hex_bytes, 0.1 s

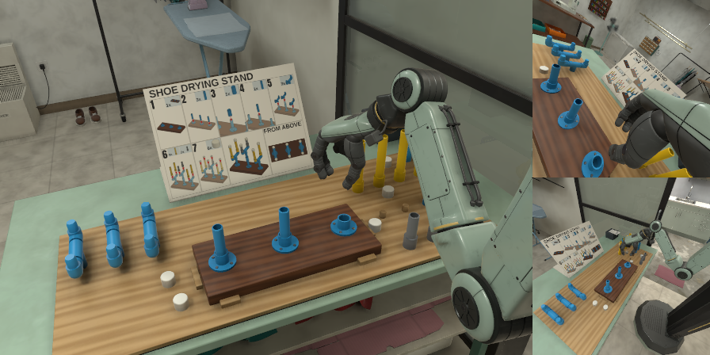R 118 519 778, -7 100 5, -70 -9 71, 36, tips 20 29 149, 31 84 150, 8 84 150, -13 49 79. Base. Camera 695, -3 55 83, 100 6 0

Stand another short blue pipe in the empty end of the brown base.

6ED79381381E7F384DAFE800800800800800800800800800800800800800800800
